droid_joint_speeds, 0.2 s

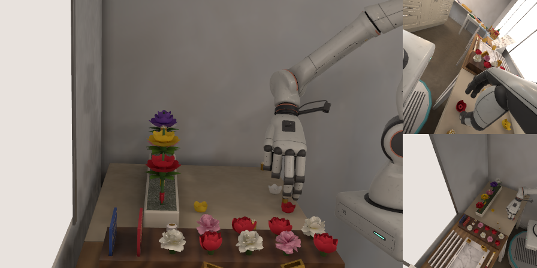R joints 40 -7 139 17 77 -151, 346 -79 70, 1 -1 -100, 40 92 0, 51, tips 21 30 177, 34 103 178, 9 102 178, -14 58 94, -30 55 85. Torso joints 430. Base. Camera 1029 1158 553, -32 -92 -24, -95 31 5

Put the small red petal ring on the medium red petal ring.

[-0.01, 0.12, 0.04, 0.07, -0.10, -0.14, 0.62, 0.000, 0.000, 0.000, 0.000, 0.000, 0.000, 0.000, 0.000, 0.000, 0.000, 0.000, 0.000, 0.000, 0.000, 0.000, 0.000, 0.000, 0.000, 0.00]
